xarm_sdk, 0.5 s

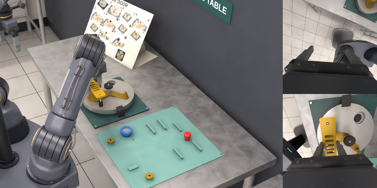R 451 68 102, 0 0 -100, 97 -26 0, 41. L 219 313 309, 0 0 -100, 0 -100 0, 110. Base. Camera -436 -1137 1172, 56 57 -60, 72 -70 1
right.set_servo_cartesian([450.8, 68.2, 101.6, 180.0, 0.2, 74.8])
right.set_gripper_position(315)
left.set_servo_cartesian([218.6, 312.5, 308.8, 180.0, 0.1, 0.0])
left.set_gripper_position(850)
base.move(0.0, 0.0, 0.0)

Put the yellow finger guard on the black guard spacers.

right.set_servo_cartesian([450.3, 66.5, 97.7, 180.0, 0.2, 75.3])
right.set_gripper_position(267)
left.set_servo_cartesian([218.5, 312.3, 308.8, 180.0, 0.1, 0.0])
base.move(0.1, 0.1, 0.0)
